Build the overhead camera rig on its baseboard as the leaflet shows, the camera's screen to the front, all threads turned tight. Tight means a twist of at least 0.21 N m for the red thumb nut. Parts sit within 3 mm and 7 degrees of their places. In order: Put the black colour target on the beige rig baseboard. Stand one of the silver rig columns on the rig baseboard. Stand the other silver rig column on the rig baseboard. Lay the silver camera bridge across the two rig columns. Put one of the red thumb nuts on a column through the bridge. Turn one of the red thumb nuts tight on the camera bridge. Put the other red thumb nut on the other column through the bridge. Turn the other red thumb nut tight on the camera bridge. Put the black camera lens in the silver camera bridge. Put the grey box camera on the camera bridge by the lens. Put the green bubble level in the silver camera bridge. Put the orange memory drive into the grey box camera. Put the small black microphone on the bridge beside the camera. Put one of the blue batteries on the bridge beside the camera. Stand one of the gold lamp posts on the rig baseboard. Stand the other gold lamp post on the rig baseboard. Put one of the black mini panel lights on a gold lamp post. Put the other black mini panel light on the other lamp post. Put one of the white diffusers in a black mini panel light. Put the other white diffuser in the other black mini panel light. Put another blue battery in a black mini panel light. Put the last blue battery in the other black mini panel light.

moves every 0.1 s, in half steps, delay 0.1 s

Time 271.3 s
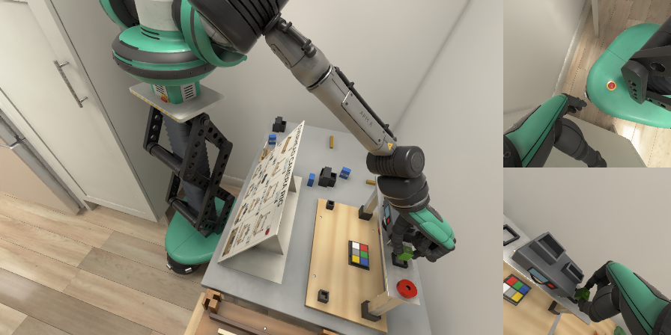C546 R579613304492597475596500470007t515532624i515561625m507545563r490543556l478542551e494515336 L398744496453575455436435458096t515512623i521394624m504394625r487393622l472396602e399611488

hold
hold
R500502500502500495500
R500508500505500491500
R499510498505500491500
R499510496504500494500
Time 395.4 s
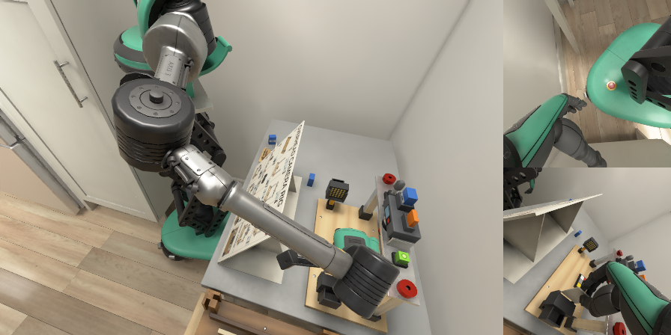C546 R549623301522597495528498596000t515539624i524552625m506552625r490543556l478542551e467548316 L429744510437575481424435492096t515512623i521394624m504394625r487393622l472396602e426611502

R501512497
R503510497
R503510501
R501512504
hold
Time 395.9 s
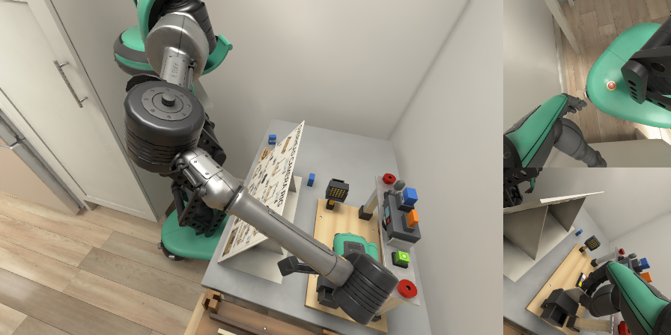C546 R549627300521598496528498596000t515539624i524552625m506552625r490543556l478542551e469549316 L429744510437575481424435492096t515512623i521394624m504394625r487393622l472396602e426611502

hold
hold
hold
hold
R500512500
R500524500
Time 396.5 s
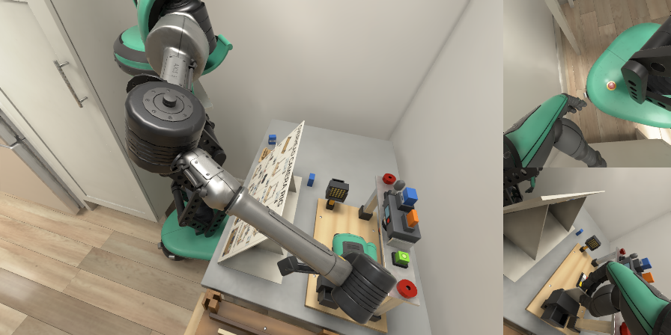C546 R549628300522598495528498596000t515539624i524552625m506552625r490543556l478542551e470549316 L429744510437575481424435492096t515512623i521394624m504394625r487393622l472396602e426611502

R500530500
R500526500t500514494i498494497m499491495e508514503
R500516500
hold
hold
